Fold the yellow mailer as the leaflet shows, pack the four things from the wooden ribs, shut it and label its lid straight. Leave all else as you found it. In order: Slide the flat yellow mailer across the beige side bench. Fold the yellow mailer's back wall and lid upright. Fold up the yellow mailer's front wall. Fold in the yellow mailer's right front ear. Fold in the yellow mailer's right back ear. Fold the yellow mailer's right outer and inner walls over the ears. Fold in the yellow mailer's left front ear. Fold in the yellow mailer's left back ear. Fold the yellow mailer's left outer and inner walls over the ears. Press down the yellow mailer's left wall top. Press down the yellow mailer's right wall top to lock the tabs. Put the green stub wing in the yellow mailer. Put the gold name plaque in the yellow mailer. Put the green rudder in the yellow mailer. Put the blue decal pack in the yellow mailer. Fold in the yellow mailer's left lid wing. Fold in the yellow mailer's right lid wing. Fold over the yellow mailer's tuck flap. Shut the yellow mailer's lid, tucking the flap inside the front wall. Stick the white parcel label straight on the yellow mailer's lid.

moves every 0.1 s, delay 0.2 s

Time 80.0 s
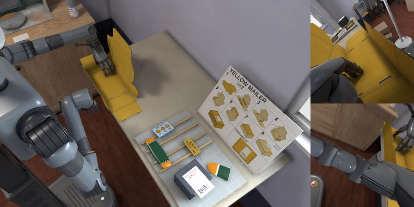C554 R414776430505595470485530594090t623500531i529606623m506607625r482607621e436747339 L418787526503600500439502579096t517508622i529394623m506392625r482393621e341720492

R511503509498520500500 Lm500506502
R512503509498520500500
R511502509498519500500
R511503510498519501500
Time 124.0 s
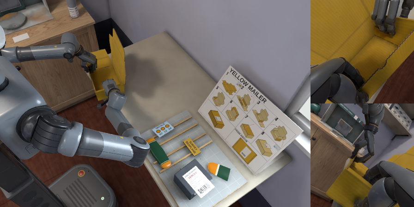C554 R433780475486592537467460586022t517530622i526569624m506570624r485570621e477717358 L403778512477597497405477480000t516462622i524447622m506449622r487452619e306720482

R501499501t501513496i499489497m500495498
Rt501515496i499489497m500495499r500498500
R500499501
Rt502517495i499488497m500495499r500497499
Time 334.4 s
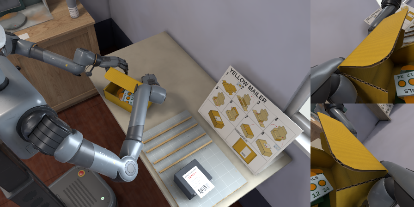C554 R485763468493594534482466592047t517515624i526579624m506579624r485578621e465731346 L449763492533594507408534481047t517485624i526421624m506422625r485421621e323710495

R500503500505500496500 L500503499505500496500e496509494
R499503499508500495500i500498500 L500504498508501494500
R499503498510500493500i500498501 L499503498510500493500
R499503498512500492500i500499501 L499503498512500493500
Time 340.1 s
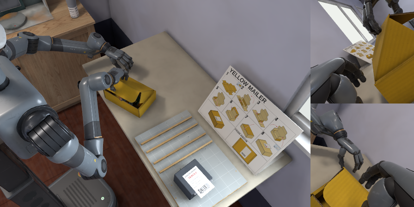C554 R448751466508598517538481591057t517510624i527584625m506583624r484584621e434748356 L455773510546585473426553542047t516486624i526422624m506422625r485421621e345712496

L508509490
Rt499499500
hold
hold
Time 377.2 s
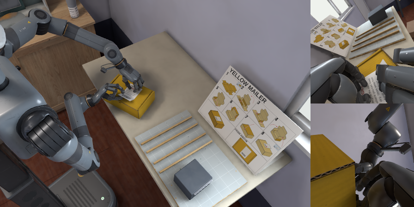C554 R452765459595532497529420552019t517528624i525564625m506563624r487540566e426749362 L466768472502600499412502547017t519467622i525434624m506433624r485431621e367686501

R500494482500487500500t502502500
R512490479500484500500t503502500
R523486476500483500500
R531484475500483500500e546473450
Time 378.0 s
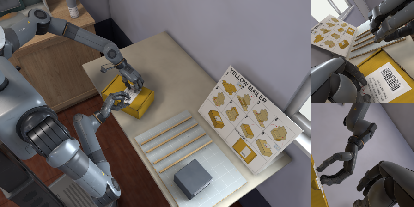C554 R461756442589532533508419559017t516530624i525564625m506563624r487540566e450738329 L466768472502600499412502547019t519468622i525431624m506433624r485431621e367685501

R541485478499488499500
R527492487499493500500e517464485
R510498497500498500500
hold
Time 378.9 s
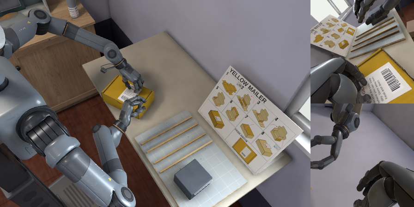C554 R480748430579532552494420559017t516530624i525564625m506563624r487540566e466712311 L466768472502600499412502547019t519468622i526431624m506433624r485431621e367685501

hold
hold
L493498501502495504500
L486489500503491507500t498508501i500499500m500497500r500499500
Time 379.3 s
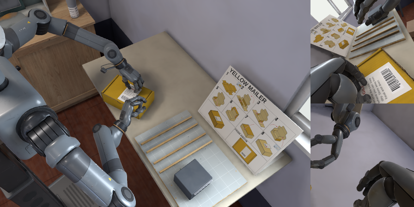C554 R481749431579532552494420559017t516530624i525564625m506563624r487540566e466712312 L466768472502600499412502547019t519468622i526431624m506433624r485431621e367685501

L477489505502492505500t499509500i500495500m500494500r500495500
L470497509501496503500t499510500i501492500m500491500r499492500
L477507508t500509500i501492500r499492500
L490514504500499501500
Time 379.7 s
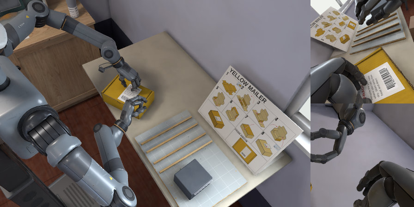C554 R482749431579533551494420559017t516530624i525564625m506563624r487540566e466713312 L460766473495600502408494539029t517476623i526430624m506429624r485429621e366675502

L499511502m500498500
L500505499
R502501500 L494497490i500498501m500497501
L487490480
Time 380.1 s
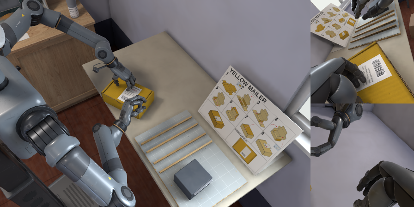C554 R481749431579532551494420559017t516530624i525564625m506563624r487540566e466712312 L454768475494600502407494537044t517484623i526423624m506424624r485421621e362675503

L484491474
L483499472
L489509480
L496513492m500501500
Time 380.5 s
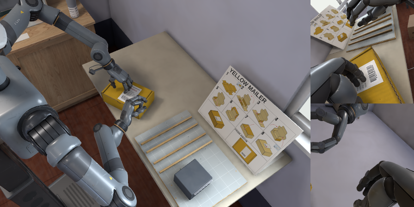C554 R481749431579533551494420559017t516530624i525564625m506563624r487540566e466712312 L450766468494600503407493537047t517485623i526421625m506421625r485421621e362668503

L499510499
L501504501
L508496496i500499500
L517489490m500499501
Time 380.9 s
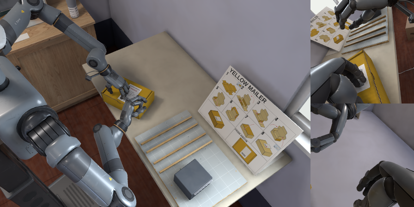C554 R481749431579532551494420559017t516530624i525564625m506563624r487540566e466712312 L447768463494600503407494537045t517485623i526423625m506422624r485421621e365666502

L524491486
L524500486
L515509491
L504513497
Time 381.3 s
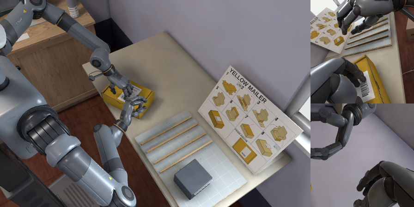C554 R481749431579532551494420559017t516530624i525564625m506563624r487540566e466712312 L453765459493600502407493537046t517485623i526422625m506422625r485421621e370665500

L499509501
L498505502m500499500
L504505505
L510505509
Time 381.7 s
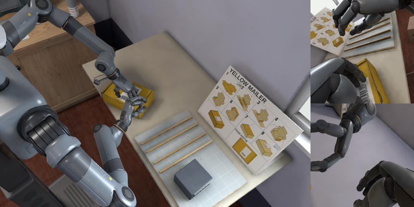C554 R481749431579532551494420559017t516530624i525564625m506563624r487540566e466712312 L457768457494600502407494537046t517485623i526422625m506422624r485421621e375667498

L513505511m500498501
L512503511m500498501
L507493508
L503483504i500498500
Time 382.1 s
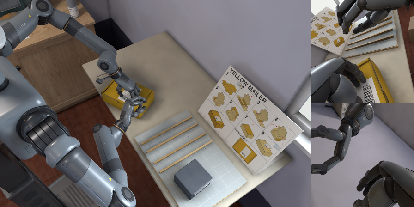C554 R481749431579532551494420559017t516530624i525564625m506563624r487540566e466712312 L461768459494600502407494537044t517485623i526425624m506423624r485421621e375671498

L501483501
L499493499
Lm500501500
hold
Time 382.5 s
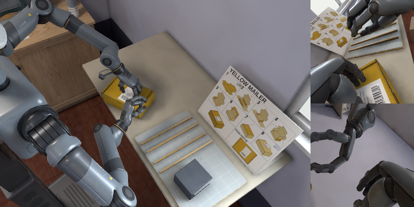C554 R482749431579533551494420559017t516530624i525564625m506563624r487540566e466712312 L463764461494600502407493537047t517485623i526421625m506421625r485421621e374669498

Li500501500
hold
R505494497t500495500i500505500m500506501 L492495506t500506500i500495500m500494500r500495500
R513484491t500490500i501511500m500511500 L478488518t500511500i501490500m500489500r499490500
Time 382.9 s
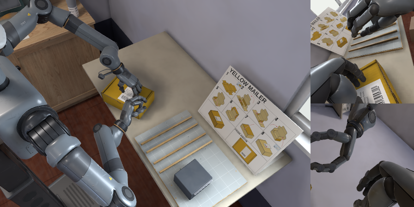C554 R481749431579532551494420559017t516530624i525564625m506563624r487540566e466712312 L463763461493600503407493537047t517485623i526421625m506422625r485421621e374668498

R518476488t500485500i501515500m500516500 L469483527
R520474487t500482500i502517500m500517500 L465482530t500506500
R516479490t500484500i501515500m500516500 L465483530
R508490496 L466485530
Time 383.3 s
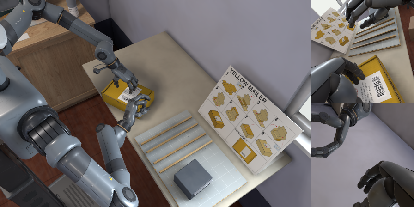C554 R487743428579533551494420559035t516521624i526573625m506573625r487540566e468705309 L455759467494600503407493537064t517493623i527413625m506413625r484413621e365666502

L466486530
R500500500 L465487531
L464489531
L464490531
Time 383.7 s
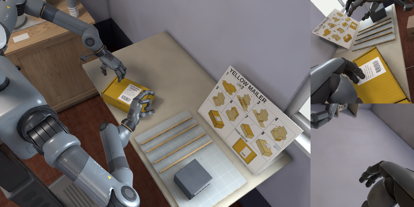C554 R491738425579533552494420559066t516506624i527588625m506588625r487540566e469697306 L440752481494600503407493537067t517495623i527412625m506411625r484412621e345664505

L465490531
L465490531
L473492524
L487496511
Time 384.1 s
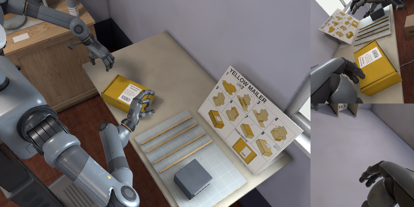C554 R491738425579532551494420559067t516505624i527588625m506589625r487540566e469697306 L425747495494600503407493537067t517495623i527412625m506411625r484412621e326663504

hold
hold
hold
hold
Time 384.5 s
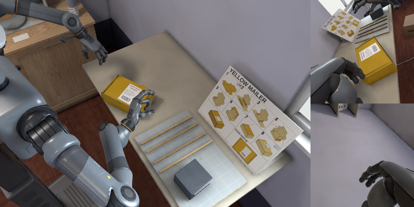C554 R491738425579532551494420559067t516505624i527588625m506589625r487540566e469698306 L417745502494600502407493537067t517495623i527412625m506411625r484412621e319662502

R499499499
R499498499
R499499499
hold
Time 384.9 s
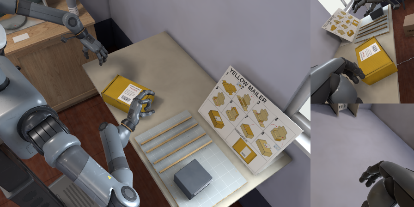C554 R491738425579532551494420559067t516505624i527588625m506589625r487540566e469697306 L418745501493600503407493537067t517495623i527412625m506411625r484412621e320662502

hold
L500500500
hold
hold
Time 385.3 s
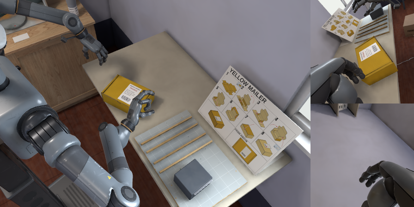C554 R491737425579532551494420559067t516505624i527588625m506589625r487540566e469697306 L418745501493600503407493537067t517495623i527412625m506411625r484412621e320662502

hold
hold
hold
hold
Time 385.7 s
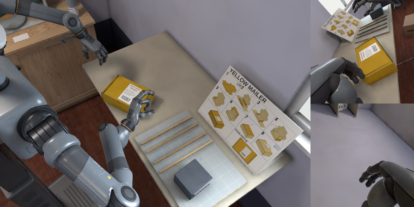C554 R491737425579532551494420559067t516505624i527588625m506589625r487540566e469697306 L418745501493600503407493537067t517495623i527412625m506411625r484412621e320662502

done
